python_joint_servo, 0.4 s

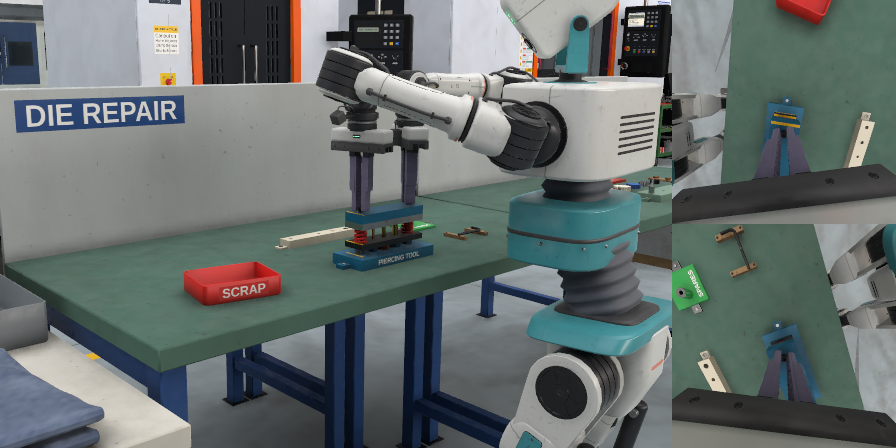R joints 101 13 -90 87 -80 92 21, 449 -5 134, 0 0 -100, -81 58 0, 11. L joints 113 33 -107 97 108 -84 -19, 467 144 135, 0 0 -100, 98 19 0, 12. Torso joints 375. Base. Camera -593 1431 448, 65 -73 -21, -75 -66 1
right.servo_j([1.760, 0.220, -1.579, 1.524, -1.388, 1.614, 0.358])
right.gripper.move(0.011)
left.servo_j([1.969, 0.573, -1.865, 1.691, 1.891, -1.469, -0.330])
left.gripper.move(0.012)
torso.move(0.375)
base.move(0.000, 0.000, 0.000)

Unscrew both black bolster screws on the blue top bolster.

right.servo_j([1.724, 0.221, -1.533, 1.526, -1.426, 1.649, -0.545])
right.gripper.move(0.008)
left.servo_j([2.038, 0.554, -1.956, 1.697, 1.946, -1.404, 0.565])
left.gripper.move(0.007)
